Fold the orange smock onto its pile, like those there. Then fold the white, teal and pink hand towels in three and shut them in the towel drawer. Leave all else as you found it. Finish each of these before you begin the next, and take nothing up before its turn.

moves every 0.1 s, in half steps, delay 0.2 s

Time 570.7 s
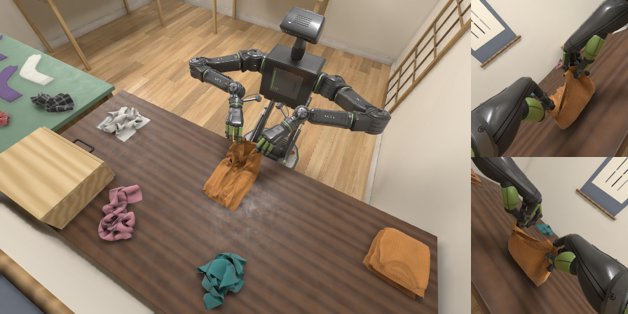C556 R513686402498590456496456410000t523564618i521578625m505540622r487557621l473559609e462663501 L538685387463590476575544549000t508439613i520460622m504432623r487449621l472447609e651647399

B501500500
Rt495503498 B508500500
B521500500
B535500500
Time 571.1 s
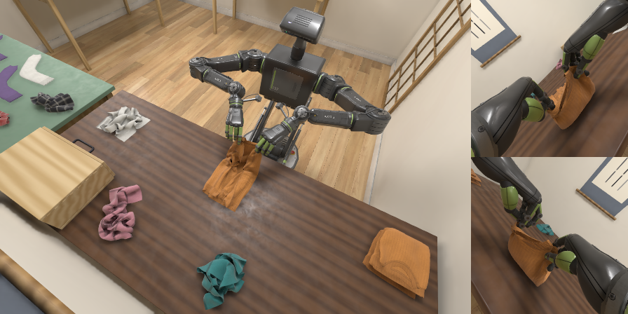C556 R513686402498590456496456410000t523564619i522578626m505541623r487557621l473559609e462663501 L538685387463590476575544549000t508439613i520460622m504432623r487449621l472447609e651647399

B545500500
B549500500
B547500500
B540500500
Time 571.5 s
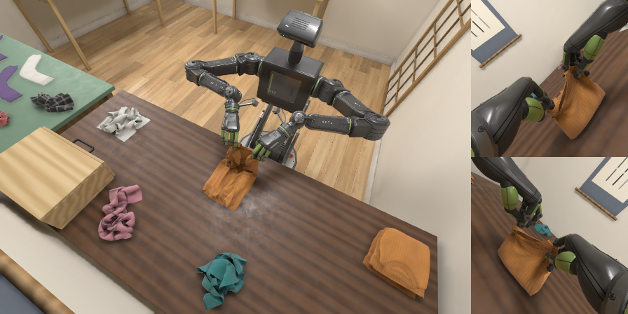C556 R507686391498590455496455411000t523564618i522578626m505541623r487557621l473559609e456663490 L532684376463590475575544549000t508439613i520460622m504432623r487449621l472447609e644647387

B528500500
B513500500
hold
hold
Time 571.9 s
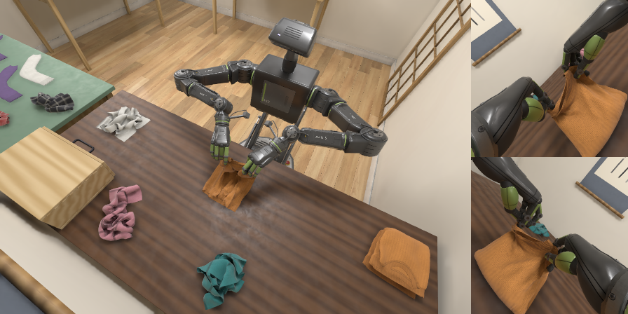C556 R498686375499590456496456410000t523564618i522578626m505541623r487557621l473559609e447663475 L523685359464590476575544549000t508439613i520460622m504432623r487449621l472447609e636647372

hold
hold
L496504495501500498500
hold
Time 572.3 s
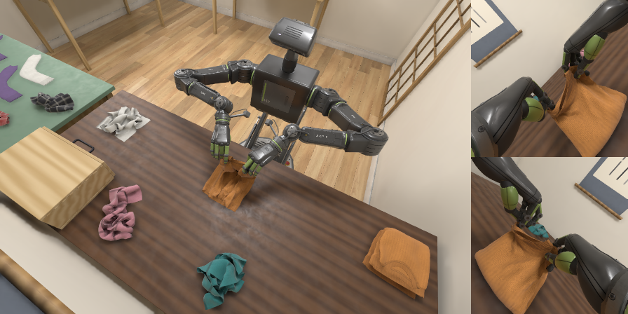C556 R498685376498589455496455411000t523564618i522578626m505541623r487557621l473559609e447663474 L524684360463590475575544549000t508439613i520460622m504432623r487449621l472447609e636647372

hold
hold
L503496502
L502498501
